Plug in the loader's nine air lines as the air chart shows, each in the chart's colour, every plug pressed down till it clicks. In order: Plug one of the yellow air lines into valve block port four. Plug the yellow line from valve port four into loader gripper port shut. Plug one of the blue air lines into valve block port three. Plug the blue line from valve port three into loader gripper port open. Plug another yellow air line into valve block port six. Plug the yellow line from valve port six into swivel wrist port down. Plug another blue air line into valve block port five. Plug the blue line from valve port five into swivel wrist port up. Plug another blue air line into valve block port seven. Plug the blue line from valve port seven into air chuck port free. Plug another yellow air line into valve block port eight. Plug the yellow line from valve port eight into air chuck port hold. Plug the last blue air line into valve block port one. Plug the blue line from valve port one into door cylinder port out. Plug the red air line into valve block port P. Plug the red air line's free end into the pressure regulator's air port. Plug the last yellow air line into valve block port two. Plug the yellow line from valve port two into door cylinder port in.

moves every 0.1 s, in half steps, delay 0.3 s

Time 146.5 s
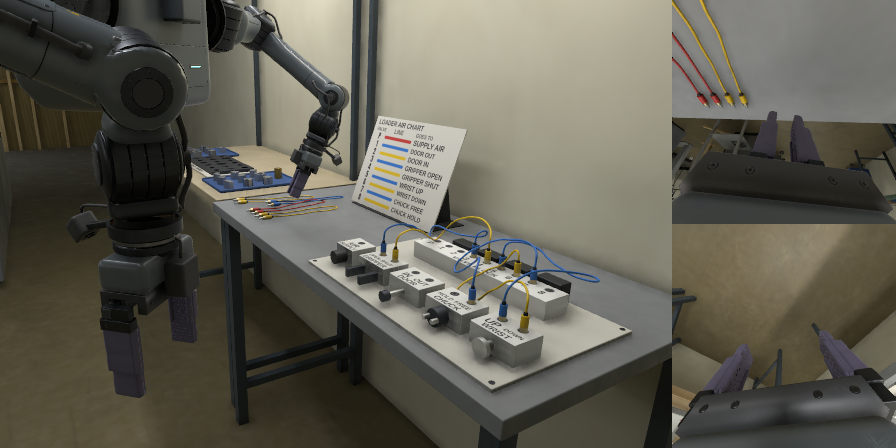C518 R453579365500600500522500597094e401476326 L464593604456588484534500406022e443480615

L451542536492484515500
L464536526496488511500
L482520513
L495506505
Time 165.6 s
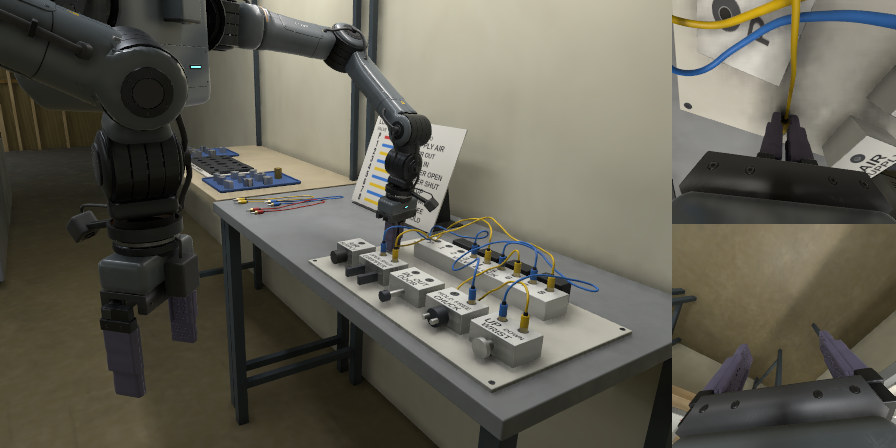C518 R453579365500600500522500597094e401476326 L534609545493599508427500432011e502491581

L505404479488498490500
L506404475488498490500
L508412464483498484500
L512426451478498479500
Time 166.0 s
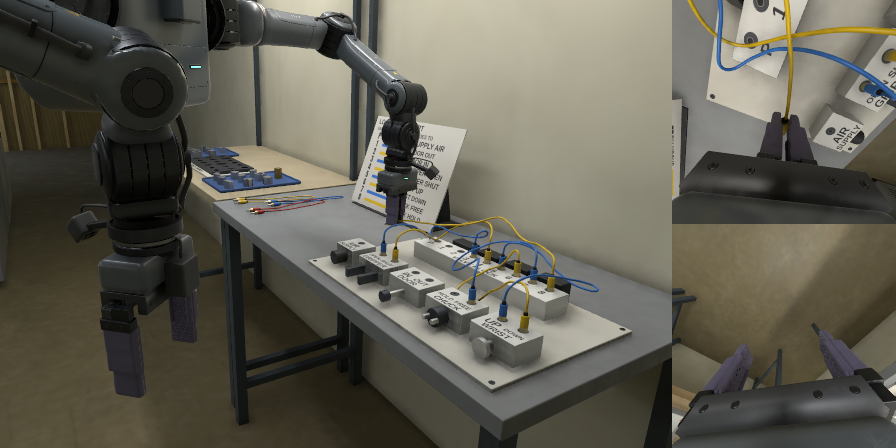C518 R453579365500600500522500597094e400477326 L535589541500600500428500431011e495483591

L515450445474496476500e466494528
L518472438473496474500e473498521
L519484432473496474500
L521490428473494472500
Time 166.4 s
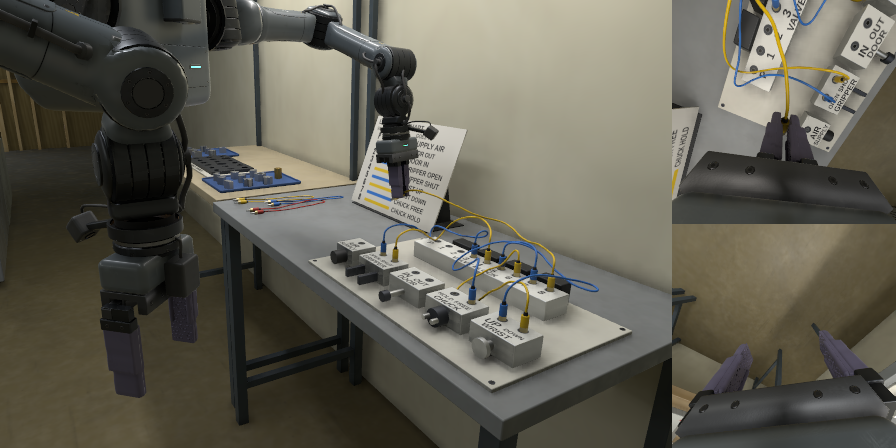C518 R453579365500600500522500597094e401476326 L538573532515598485430500429011e487480598

L522492421473492472500
L522492413473492472500
L525496405473492472500
L526498400475490472500
